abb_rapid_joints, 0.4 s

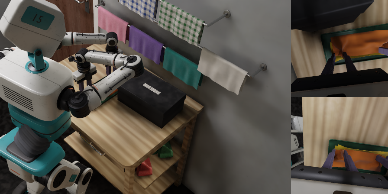R joints 102 21 -104 117 95 -77 18, 342 -42 38, 2 -1 -100, 97 -22 2, 36. L joints 89 -12 -90 43 91 -89 -48, 530 -86 37, -3 -3 -100, -97 23 2, 35. Torso joints 281. Base. Camera -831 -996 1480, 64 32 -70, 51 -86 7
T_ROB_R: MoveAbsJ [102.5,20.6,-103.9,117.3,95.4,-77.0,17.6], vmax, fine, tool0;
T_ROB_R: g_MoveTo 35.6;
T_ROB_L: MoveAbsJ [88.6,-12.1,-89.7,42.8,91.1,-88.8,-48.3], vmax, fine, tool0;
T_ROB_L: g_MoveTo 35.1;
Set_torso [281.3];
Set_base [0.0,0.0,0.0];

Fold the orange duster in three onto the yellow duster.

T_ROB_R: MoveAbsJ [103.7,20.5,-104.3,117.3,96.4,-76.4,17.3], vmax, fine, tool0;
T_ROB_L: MoveAbsJ [89.0,-12.2,-89.6,42.5,91.3,-89.0,-48.4], vmax, fine, tool0;
Set_base [0.0,-0.1,0.0];
